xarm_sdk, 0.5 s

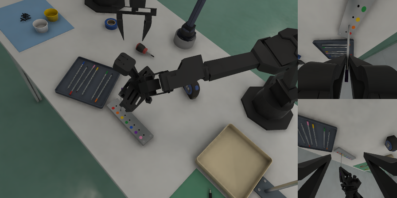R 307 -72 169, 41 40 -82, -70 71 -1, 66. L 493 44 126, 13 -61 -78, 97 22 -1, 3. Camera 785 295 713, -48 -25 -84, -63 77 14
right.set_servo_cartesian([306.5, -71.8, 169.4, -179.5, 35.3, -134.9])
right.set_gripper_position(850)
left.set_servo_cartesian([493.1, 43.5, 126.5, -179.2, 38.8, 103.5])
left.set_gripper_position(44)

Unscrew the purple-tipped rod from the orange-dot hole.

right.set_servo_cartesian([306.5, -71.8, 169.4, -179.4, 35.3, -134.8])
left.set_servo_cartesian([494.4, 45.2, 126.6, -178.9, 39.4, 145.1])
left.set_gripper_position(0)
